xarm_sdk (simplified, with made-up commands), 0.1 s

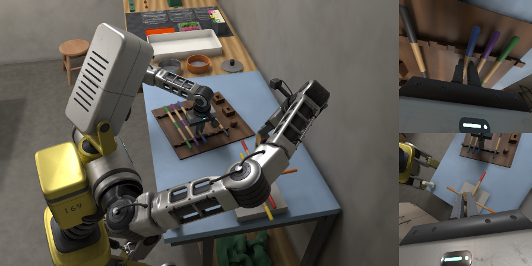R 496 -130 318, -24 48 -84, 89 45 1, 8. L 465 235 35, 1 21 -98, -100 3 0, 10. Base. Camera -23 -724 1005, 34 66 -68, 89 -45 0
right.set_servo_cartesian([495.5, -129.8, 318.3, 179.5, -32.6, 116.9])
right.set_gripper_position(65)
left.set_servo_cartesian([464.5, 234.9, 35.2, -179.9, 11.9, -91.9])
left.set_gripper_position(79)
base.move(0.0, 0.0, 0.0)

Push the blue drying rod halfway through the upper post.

right.set_servo_cartesian([496.4, -130.0, 309.5, 180.1, -32.1, 116.6])
right.set_gripper_position(0)
left.set_servo_cartesian([465.2, 234.7, 56.4, -180.0, 12.0, -91.9])
left.set_gripper_position(2)
